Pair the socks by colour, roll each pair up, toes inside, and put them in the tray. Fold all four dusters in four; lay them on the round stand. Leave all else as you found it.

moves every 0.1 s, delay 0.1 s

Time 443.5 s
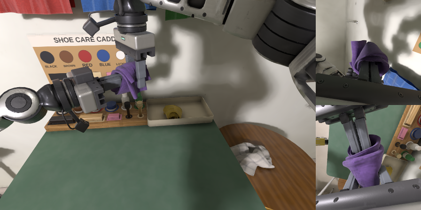C536 R485548345500600500443500582034e546508310 L481542342582500558442494582002e380542265 E492536

R500500500500500500495
hold
R500500500500500500495
hold
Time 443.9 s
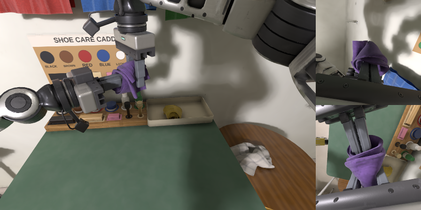C536 R485548345500600500443500582025e546508310 L480542342582500558442494581002e380542265 E492536

R500500499500500500495
hold
R499500500500500500495
R499500500
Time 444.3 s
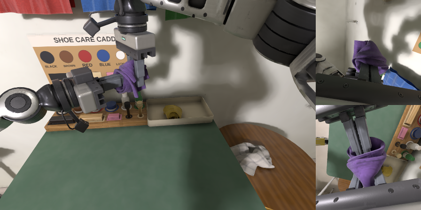C536 R485548345500600500443500582019e546508310 L480542342582500558442494581002e380542265 E492536

R499500499500500500495
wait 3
R499500499500500500495
hold
R499500499500499500505
